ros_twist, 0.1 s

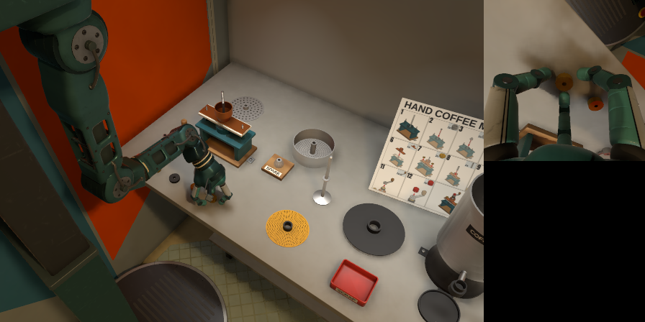R 313 -36 767, 0 0 -100, -26 97 0, 43, tips 0 -31 152, 25 15 152, -25 15 152. Base. Camera -157 -611 1774, 48 45 -75, 67 -74 -2

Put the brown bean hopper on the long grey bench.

twist: {linear: {x: 0.000, y: 0.000, z: 0.000}, angular: {x: 0.00, y: 0.00, z: 0.00}}
gripper: {position: 0.073}
thumb: {thumb_x: 0.000, thumb_y: -0.030, thumb_z: 0.000}
index: {index_x: 0.025, index_y: 0.014, index_z: 0.000}
middle: {middle_x: -0.028, middle_y: 0.016, middle_z: 0.000}
cmd_vel: {linear: {x: 0.000, y: 0.000}, angular: {z: 0.00}}
